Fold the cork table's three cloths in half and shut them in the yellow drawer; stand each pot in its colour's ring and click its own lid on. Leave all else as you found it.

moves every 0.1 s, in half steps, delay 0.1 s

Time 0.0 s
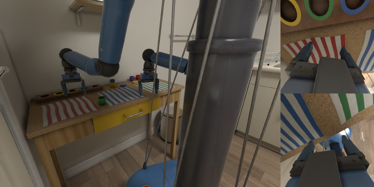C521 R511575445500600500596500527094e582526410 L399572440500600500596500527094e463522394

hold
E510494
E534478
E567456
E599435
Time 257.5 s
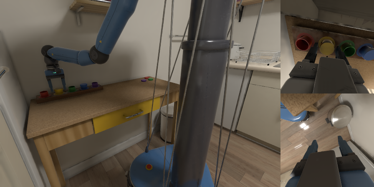C521 R601567526497599510471490595070e597527443 L367567452495600506582500557060e446512427

L538468518501498498500
L559472533503498499500
L572484544
L579496548
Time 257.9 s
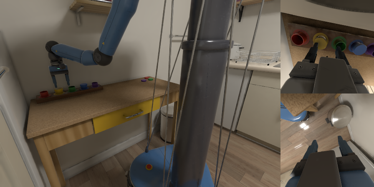C521 R601567526497599510471490595070e597527443 L375561457496600507582500557060e452515427

L579500550502500501500
L578502552502500501503
L578502552
L579500550
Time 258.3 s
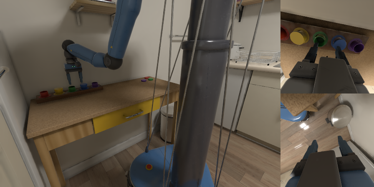C521 R601567526497599510471490595070e597527443 L392561468495600508582500557060e465521428

L579500550502500501500
L579502550
L579502550
L578500552503502499500
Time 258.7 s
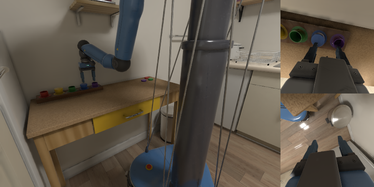C521 R601567526497599510471490595070e597527443 L410561479494599508582500558063e475523428

L578500552
L579502550502500501500
L579502550
L579502550
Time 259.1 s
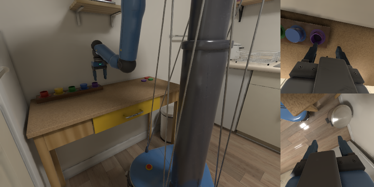C521 R601567526497599510471490595070e597527443 L427561490494599509582500557063e482525427

L579504548
L579506548501500498500
L579506548
L579504548
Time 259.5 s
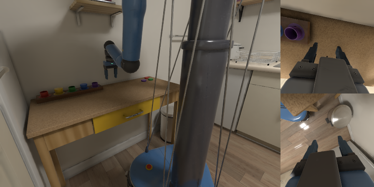C521 R601567526497599510471490595070e597527443 L445562501493599509582500557063e486525428

L579504548499500497500
L581504548
L581504548
L579504550
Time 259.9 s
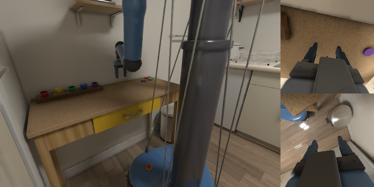C521 R601567526497599510471490595070e597527443 L463563512494599508582500557063e488524433

L579504548499500497500
L579504548
L579504548
L579504548
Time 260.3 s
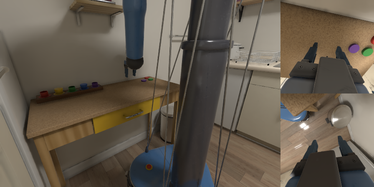C521 R601567526497599510471490595070e597527443 L481564523495600507582500557063e491522441

L579506548499502497500
L576510547
L563522541
L549534530
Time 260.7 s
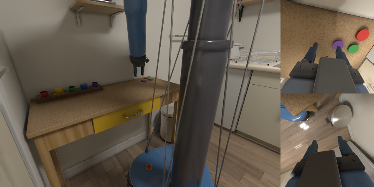C521 R602567526497599510471490595070e597527443 L498566533495600506582500557063e496519450

L533536521
L521528515
L510516507
hold
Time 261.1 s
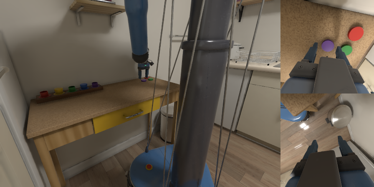C521 R602567526497599510471490595070e597527443 L506573539496600507582500557063e499516456

hold
hold
L498504499500500500497
L499510497
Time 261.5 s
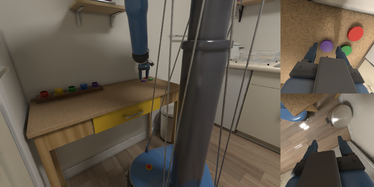C521 R601567526497599510471490595070e597527443 L507574539496600507582500557063e499516456

L501516498
L501518496
L501514498
L501510498
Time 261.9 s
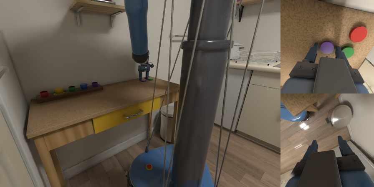C521 R601567526497599510471490595070e597527443 L507578538496600507582500557060e499516455

L501504498
hold
L500500500
hold
L500500500500500500494
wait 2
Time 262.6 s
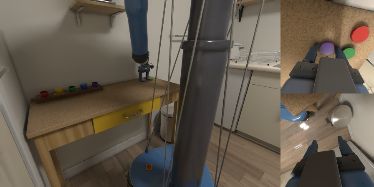C521 R601567526497599510471490595070e597527443 L507579538496600507582500557060e499516455

L500498500
hold
L500500500500500500494
L500500500
